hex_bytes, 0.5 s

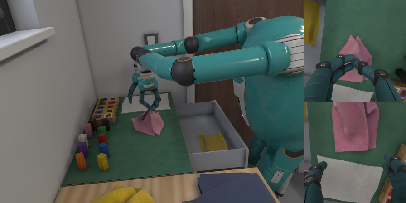R -97 507 1192, 0 100 0, -97 0 -26, 123, tips 0 -71 146, 12 70 147, -12 69 147. L -56 489 1028, 0 100 0, -96 0 -26, 0, tips 0 2 144, 12 -10 144, -12 -10 146. Base. Camera 1415, -4 41 91, 100 10 0

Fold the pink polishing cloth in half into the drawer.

85C8378F38038027A649480089B80780072E8018007408018098098647ED7F57A6FFF800800800800800800800800800800800800
